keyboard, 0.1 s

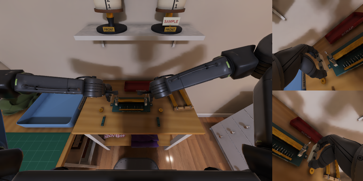R 89 429 330, 0 100 0, 10 0 99, 51, tips 13 6 105, 20 75 105, 5 65 105, -9 35 49, -18 34 44. L -159 429 331, 0 100 0, 9 0 -100, 54, tips 13 -6 104, 20 -74 105, 5 -71 105, -8 -35 50, -18 -34 46. Base. Head 0 49. Camera 587, 0 75 66, 100 0 0

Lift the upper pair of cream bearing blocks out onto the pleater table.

R> d4 f14 s16 x14 L> a4 f14 s15 x15 ring 0 0 1
